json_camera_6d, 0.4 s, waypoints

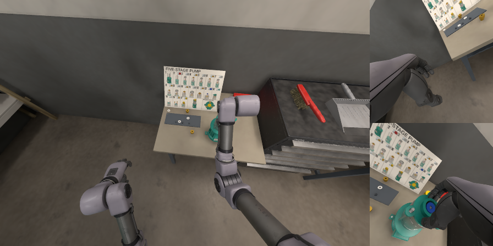R 221 -54 647, 0 49 87, 22 -85 48, 51, tips 15 12 124, 23 77 125, 5 80 125, -12 43 55, -28 40 51. L -286 251 615, -5 51 86, 12 86 -50, 59, tips 15 -10 125, 24 -84 126, 5 -84 125, -14 -85 122, -36 -84 109. Base. Camera 1574, 0 -49 -87
{"right": {"position": [0.221, -0.054, 0.647], "rotation": [-0.975, -0.190, 0.113, 0.221, -0.849, 0.481], "gripper": 0.051, "thumb": [0.015, 0.012, 0.124], "index": [0.023, 0.077, 0.125], "middle": [0.005, 0.080, 0.125], "ring": [-0.012, 0.043, 0.055], "little": [-0.028, 0.040, 0.051]}, "left": {"position": [-0.286, 0.251, 0.615], "rotation": [0.991, -0.077, 0.107, 0.121, 0.859, -0.497], "gripper": 0.059, "thumb": [0.015, -0.010, 0.125], "index": [0.024, -0.084, 0.126], "middle": [0.005, -0.084, 0.125], "ring": [-0.014, -0.085, 0.122], "little": [-0.036, -0.084, 0.109]}, "base": [0.000, 0.000, 0.000]}

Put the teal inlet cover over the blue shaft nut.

{"right": {"position": [0.221, -0.059, 0.638], "rotation": [-0.974, -0.198, 0.107, 0.225, -0.846, 0.483], "gripper": 0.053, "thumb": [0.015, 0.013, 0.124], "index": [0.024, 0.080, 0.125], "middle": [0.005, 0.079, 0.125], "ring": [-0.012, 0.043, 0.055], "little": [-0.027, 0.039, 0.051]}, "left": {"position": [-0.286, 0.251, 0.615], "rotation": [0.991, -0.077, 0.107, 0.121, 0.859, -0.497], "gripper": 0.060, "thumb": [0.015, -0.009, 0.125], "index": [0.024, -0.084, 0.126], "middle": [0.005, -0.084, 0.125], "ring": [-0.014, -0.085, 0.122], "little": [-0.036, -0.084, 0.109]}, "base": [0.000, 0.000, 0.000]}
